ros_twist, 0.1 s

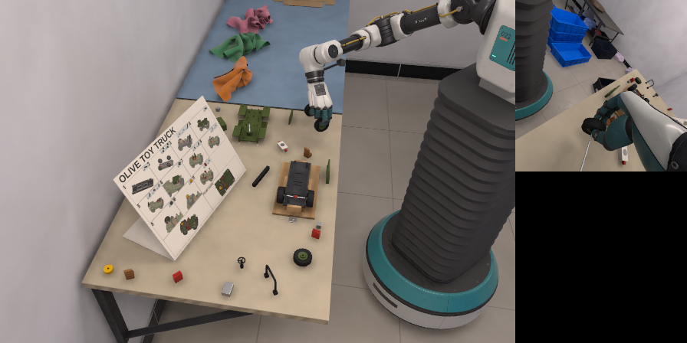R 387 -385 874, 0 0 -100, 35 94 0, 14, tips 15 32 124, 24 60 126, 7 61 125, -10 42 56, -22 42 51. Base. Camera 1304 543 1877, -40 -59 -70, -82 57 -1

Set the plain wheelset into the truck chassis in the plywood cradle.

twist: {linear: {x: 0.008, y: -0.002, z: 0.115}, angular: {x: 0.00, y: 0.00, z: 0.00}}
gripper: {position: 0.000}
thumb: {thumb_x: 0.000, thumb_y: 0.000, thumb_z: 0.000}
index: {index_x: 0.000, index_y: 0.000, index_z: 0.000}
middle: {middle_x: 0.000, middle_y: 0.000, middle_z: 0.000}
ring: {ring_x: 0.000, ring_y: 0.000, ring_z: 0.000}
little: {little_x: 0.000, little_y: 0.000, little_z: 0.000}
cmd_vel: {linear: {x: 0.000, y: 0.000}, angular: {z: 0.00}}
